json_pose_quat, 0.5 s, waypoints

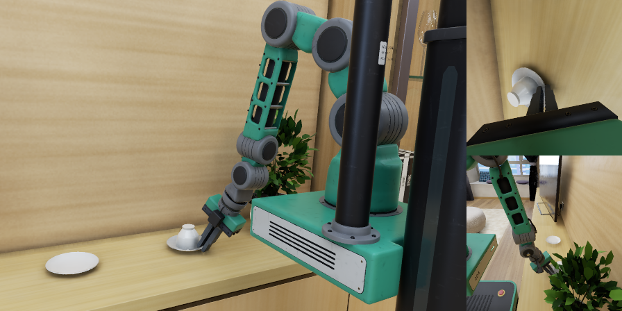R 493 128 20, 46 21 -86, -78 -36 -51, 7. Camera -477 648 481, 84 -52 -18, -51 -86 6
{"arm": {"position": [0.493, 0.128, 0.020], "rotation": [0.223, -0.814, 0.517, -0.143], "gripper": 0.007}}

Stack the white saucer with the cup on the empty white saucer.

{"arm": {"position": [0.492, 0.128, 0.020], "rotation": [0.334, -0.777, 0.491, -0.210], "gripper": 0.000}}
